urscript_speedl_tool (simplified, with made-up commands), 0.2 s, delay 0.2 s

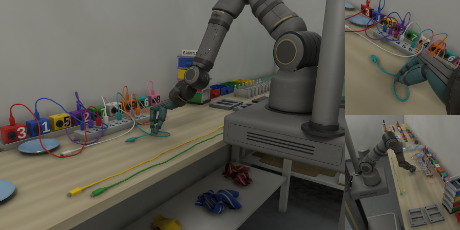R -58 307 941, -24 93 -29, -77 0 64, 0, tips 14 32 105, 15 44 106, 5 38 53. Base. Camera 326, 0 26 96, 100 0 0

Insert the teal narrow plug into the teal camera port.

speedl(in_tool([-0.009, -0.001, -0.001, 0.00, 0.00, 0.00]), a=5)
rq_move(255)
set_thumb([0.000, 0.000, 0.000])
set_index([0.000, 0.000, 0.000])
set_middle([0.000, 0.000, 0.000])
set_base([0.000, 0.000, 0.00])
